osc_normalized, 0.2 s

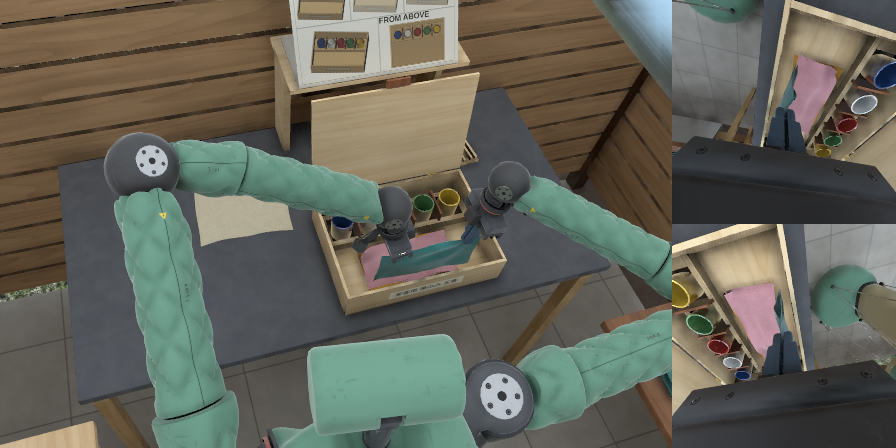R 473 -445 203, 1 21 -98, -100 5 0, 2. L 483 -263 202, -1 -21 -98, 100 -5 0, 2. Base. Camera -148 207 1450, 50 -24 -83, -34 -94 7

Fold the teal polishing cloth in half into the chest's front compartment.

[-0.008, 0.000, -0.098, 0.000, 0.000, 0.000, 1.00, -0.008, 0.000, -0.095, 0.000, 0.000, 0.000, 1.00, 0.000, 0.000, 0.000]
